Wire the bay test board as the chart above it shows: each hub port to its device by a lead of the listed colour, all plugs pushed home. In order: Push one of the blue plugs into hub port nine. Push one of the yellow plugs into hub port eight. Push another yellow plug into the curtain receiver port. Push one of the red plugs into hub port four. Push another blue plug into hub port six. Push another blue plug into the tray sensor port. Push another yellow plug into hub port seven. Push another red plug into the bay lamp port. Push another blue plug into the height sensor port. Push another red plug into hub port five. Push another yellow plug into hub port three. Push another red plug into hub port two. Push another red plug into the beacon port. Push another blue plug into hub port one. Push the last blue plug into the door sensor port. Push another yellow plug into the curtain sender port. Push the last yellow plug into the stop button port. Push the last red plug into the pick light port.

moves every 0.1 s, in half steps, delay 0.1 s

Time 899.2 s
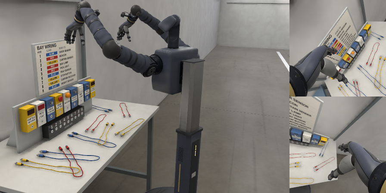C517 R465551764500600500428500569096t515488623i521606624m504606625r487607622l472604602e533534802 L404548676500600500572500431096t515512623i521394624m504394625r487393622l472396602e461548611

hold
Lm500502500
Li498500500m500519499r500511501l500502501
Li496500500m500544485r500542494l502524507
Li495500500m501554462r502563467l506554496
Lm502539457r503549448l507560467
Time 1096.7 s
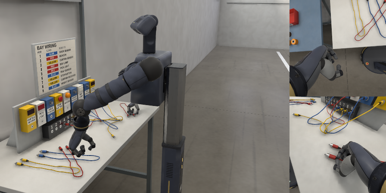C517 R482701785511588454403500477000t518535606i519555608m507544574r490540566l479539559e548638758 L443648529551584520584447510011t517471607i518435607m507456574r490459566l479461559e508554524

R500476500t500505498i501494498m500500497r500500497l501500497
R499458497500502500500t500503499i500497499m500500497r500500497
R497446489501508498500m500500497r500500497l500500498
R491444470500518496500i501497498m500500497l500500498
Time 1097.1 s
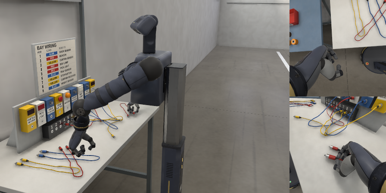C517 R482696784511588454403500478000t517535606i519553608m507544570r490540562l479539556e551637758 L443648529551584520584447510011t517471607i518435607m507456574r490459566l479461559e508554524

R485448453500528496500r500501498l500501498
R480456437501538494500t501504498i501496498
R476460428500546491500m500500499l500501499
R473462424500550491500t501505498i501495498m500500498r499501498l500501499
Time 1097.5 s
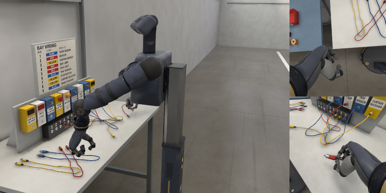C517 R478684773504589454400505502000t518535606i519553608m507544567r490541560l479540554e564636748 L443648529551584520584447510011t517471607i518435607m507456574r490459566l479461559e508554524

R471466423498550492500t501506497i501495497m500500497l500501498
R465470426498550492500t501507497i501494496r500501498
R460474428497550494500m500501498r500501498
R456478430497550494500l500500499
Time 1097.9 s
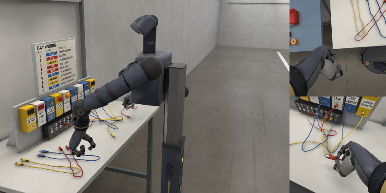C517 R472678759494589454407511534000t518535606i520553608m507544564r490542558l478542552e569638739 L443648529551584520584447510011t517471607i518435607m507456574r490459566l479461559e508554524

R452482433495550493500r500501499e466552436
R448484437494550494500e445560429
R442488439496550495500
R435496440496550495500
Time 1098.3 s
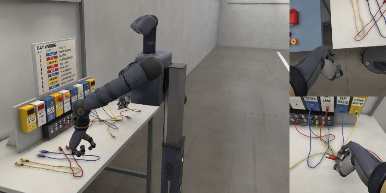C517 R461674744481588456427517566000t518536606i520553608m507545563r490543556l478542551e563649725 L443648529551584520584447510011t517471607i518435607m507456574r490459566l479461559e508554524

R425502441496550495500e414546449
R417506443495550497500e414534483
R412510448496550498500e409528496
R411514449496550498500e399522497
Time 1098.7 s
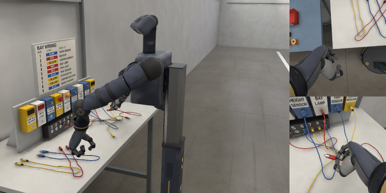C517 R442674729466587464461522589000t518536606i520553608m507545563r490543556l478542551e540660713 L443648529551584520584447510011t517471607i518435607m507456574r490459566l479461559e508554524

R409516450496548498500e393516501
R406518451497546501500e389508503
R404522455497544501500e386500504
R403524456497542501500e383492498
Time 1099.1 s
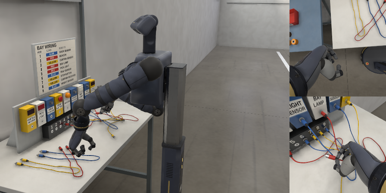C517 R424677720456586475491524597000t518536606i520553608m507545563r490543556l478542551e522662714 L443648529551584520584447510011t517471607i518435607m507456574r490459566l479461559e508554524

R402524458497540501500e386486475
R406524463496536503500e393478476
R415524467498532504500e400470496
R431526481499524502500e415468513
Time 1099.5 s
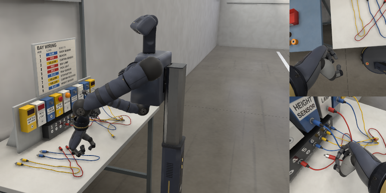C517 R401683710449585489522526594000t518536606i520553608m507545563r490543556l478542551e492658710 L443648529551584520584447510011t517471607i518435607m507456574r490459566l479461559e508554524

R446530495498514499500e437470520
R459530508498506499500e456476522
R469526511e472484514
R479518509
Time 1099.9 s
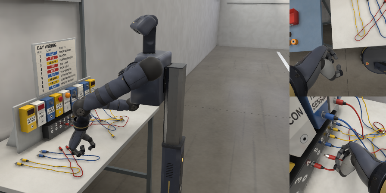C517 R389689710448585494532525591000t518536607i520553608m507545563r490543556l478542551e481652714 L443648529551584520584447510011t517471607i518435607m507456574r490459566l479461559e508554524

R486510504i500494497m500500499
R495504502t500506497i500495497
Rt500503498i500497498m500500501
Rm500499502r500499501l501500501
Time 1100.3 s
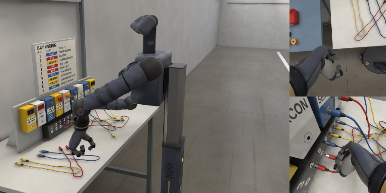C517 R386692711448585494531526591000t517536606i519553608m507545563r490543556l478542551e480652714 L443648529551584520584447510011t517471607i518435607m507456574r490459566l479461559e508554524

Rm500499503r500499502l501499502
Rr500499502
R499500502500502500500
R496500503
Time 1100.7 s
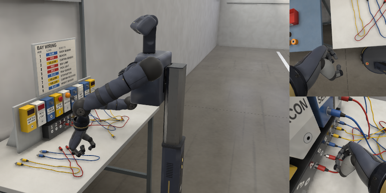C517 R387692711448585494531526591000t517535606i519553608m507544565r490542558l479541553e480652714 L443648529551584520584447510011t517471607i518435607m507456574r490459566l479461559e508554524

R494498503500504500500
R492496502500504500500e486492508
R489498503e485488515
R490500506e486490513
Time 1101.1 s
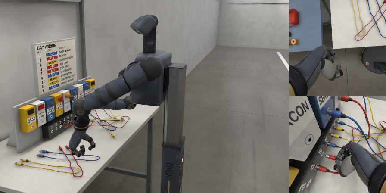C517 R385691711448585495534526591000t517535606i519553608m507544566r490542558l479541553e478651714 L443648529551584520584447510011t517471607i518435607m507456574r490459566l479461559e508555524

R491500504e492492507
R493500505t501504499m500500501r500500501l500500501
Rt501505498i501496498
Ri501495498m500500499r500501499l500500499
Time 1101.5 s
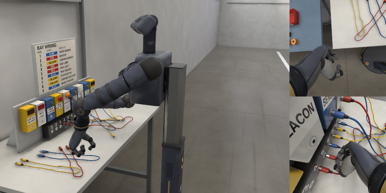C517 R384691712448585495534526591000t517535606i519553608m507544566r490542559l479540554e476649716 L444648529550584520584447510011t517471607i518435607m507456574r490459566l479461559e508554524

Rt501506497m500501498l500501498
Rt501507497i501494497r500501498
Rm500501498r499501498l500501499
hold
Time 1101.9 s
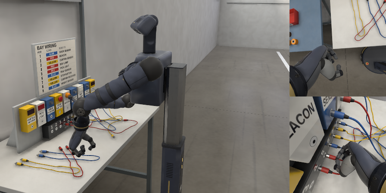C517 R384691712448585495534526591000t517536606i519553608m507545564r490543558l478541552e476649716 L443648529551584520584447510011t517471607i518435607m507456574r490459566l479461559e508554524

Rl500500499
Rr500500499
hold
R495500502t502508496i502493496
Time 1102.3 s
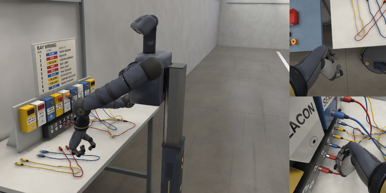C517 R384691712448585495534526591000t517536606i519553608m507545563r490543556l478542551e476649716 L443648529551584520584447510011t517471607i518435607m507456574r490459566l479461559e508554524

R492498502i502492496
R489498503t501509496i501492495
R485496506t501509496
R483496507
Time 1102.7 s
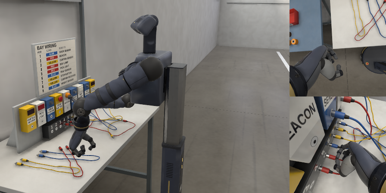C517 R383691712448586495534526591000t516536606i519553608m507545563r490543556l478542551e475648716 L444648529550584520584447510011t517471607i518435607m507456574r490459566l479461559e508554524

R483498507
R483496507
hold
hold
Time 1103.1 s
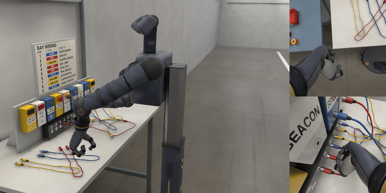C517 R382691713449586495534526590000t516536606i519553608m507545563r490543556l478542551e474648715 L444648529550584521584447510011t517471607i518435607m507456574r490459566l479461559e508554524

hold
hold
R492500502t503508496 L487504511501492503500
R494500503t503504498i501497497m499500502r500499502l501500501 L474510522502484505500
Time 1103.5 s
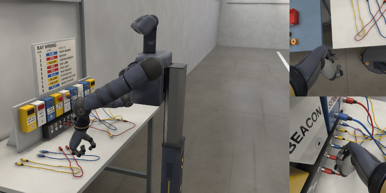C517 R382691713449586495534526590000t516536606i519553608m507545563r490543556l478542551e474648715 L444648529550584520584447510011t517471607i518435607m507456574r490459566l479461559e508554524

R497500501t502497500i499506499m499499506r500498506l501498505 L454520539503472511500
R500500500t502493501i499511500r500499506l500499505 L436528554503458515500
R503500499500500500500t501492501i499511500m500499508r500499504l500499504 L430530562504454518500
R506502501i499509501r500500502 L430530562503454520500e460526485
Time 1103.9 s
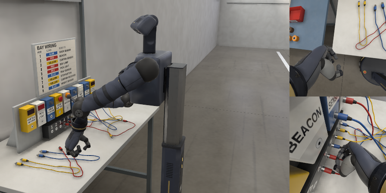C517 R382690712448585495534526591003t517533606i518558607m506544568r490541561l478540555e474648715 L434652537539587532584453527011t517471607i518435607m507456574r490459566l479461559e503555522

R509496500t500499500i499507501m500499504r500500502l500500502 L430530562501454519500e458542481
R514486499m500500502r500500502 L427530563498454520500e446552482
R520476497r500500502l501500502 L423534565498454520500e434562482
R530462496499498502500i500498500r500500502 L417536569496454520500e413574489
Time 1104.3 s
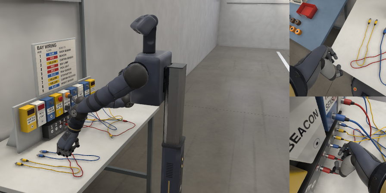C517 R384688712448585495534526591012t518529607i517568608m506543574r490541564l478540558e476649716 L415660553511590542574465557011t517471607i518435607m507456574r490459566l479461559e488567518

R541450500499496502500i500497500 L409536571495454522500
R555442516496492503500i500497500r500499501l500499501 L403536573492456523500
R569434536494488503500e554514559 L403536574490458522500
R580430550494482503500e566510575 L402538576489462519500
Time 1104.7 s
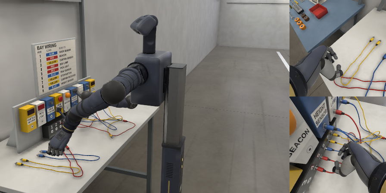C517 R394677714447584491529528591011t518529607i517566608m506543575r490540566l478539560e485653724 L394669568483592537556478580011t517471607i518435607m507456574r490459566l479461559e460582521

R587432559493478505500e576506578 L403538574490466518500
R591440563493476505500e585500578 L403538573489472517500
R592454566492474502500e596492579 L404538571490476515500
R594480570491470500500e616484579 L404540571491480513500
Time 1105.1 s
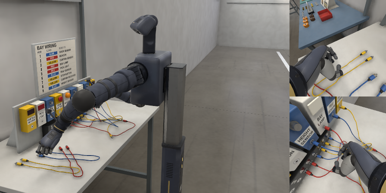C517 R410664724446582480515533593010t518529607i517565608m506543575r490540566l478539560e498654737 L374676582466591525540490591011t517471607i518435607m507456574r490459566l479461559e438592533

R597502573489464499500e639470580 L410542565492484511500
R599514577489460496500 L428544552493488508500
R598516579490458493500 L453542536494492506500
R596504579494454490500 L477536517496496503500
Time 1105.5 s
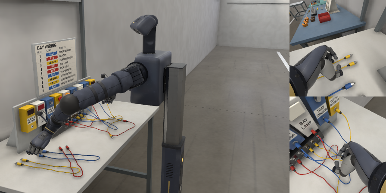C517 R434664741457580458488541591010t518529607i517565608m506543575r490540566l478539560e535643758 L354686596456588515529499596011t517471607i518435607m507456574r490459566l479461559e419605557

R591490579495448488500 L492526502
R587476579497446485500 L497514496500498500500
R584466580498444483500
R578464579501442482500e539434524
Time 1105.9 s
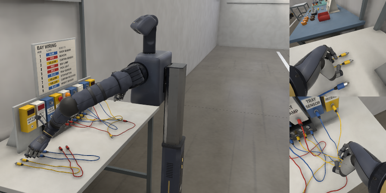C517 R455661758484582445459546579010t518529607i517565608m506543575r490540566l478539560e555621770 L352691597455588513527500596011t517471607i518435607m507456574r490459566l479461559e418607560

R572466578504442484500
R568466576507442483500
R565468572510442482500
R560472565511446483500
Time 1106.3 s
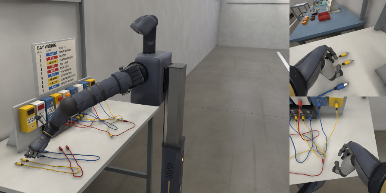C517 R472653775519584448435550558010t518529607i517565608m506543575r490540566l478539560e558612773 L352691597455588513527500596011t517471607i518435607m507456574r490459566l479461559e418607560

R552476556509452487500
R537482541507464490500
R522490526506478494500
R511496513504490497500
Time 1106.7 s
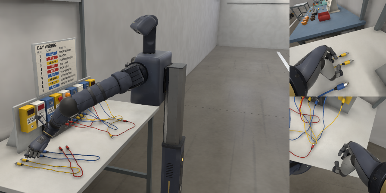C517 R482649786538584462425552540010t518529607i517565608m506543575r490540566l478539560e558608774 L352691597455588513527500596011t517471607i518435607m507456574r490459566l479461559e418607560

hold
hold
L498502499
L492508502
